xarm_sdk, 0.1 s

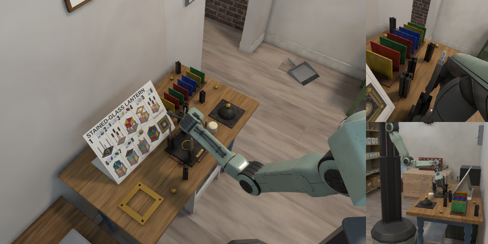R 657 356 95, 22 28 -93, 80 -60 0, 32, tips 19 21 148, 20 92 150, 8 52 89, -13 48 79. Base. Camera -252 419 1285, 61 -3 -79, -5 -100 1
arm.set_servo_cartesian([657.2, 356.0, 95.0, 179.8, -21.0, 53.1])
arm.set_gripper_position(239)
arm.move_thumb(19.4, 20.8, 148.2)
arm.move_index(19.9, 92.0, 149.7)
arm.move_middle(8.3, 52.4, 89.0)
arm.move_ring(-13.4, 48.3, 79.2)
base.move(0.0, 0.0, 0.0)

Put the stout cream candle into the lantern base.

arm.set_servo_cartesian([659.7, 349.0, 116.8, 179.3, -18.1, 60.7])
arm.set_gripper_position(299)
arm.move_thumb(19.5, 14.6, 148.1)
arm.move_index(20.0, 96.9, 149.7)
arm.move_middle(8.3, 52.7, 88.9)
arm.move_ring(-13.4, 48.2, 79.0)
base.move(0.1, 0.0, 0.0)
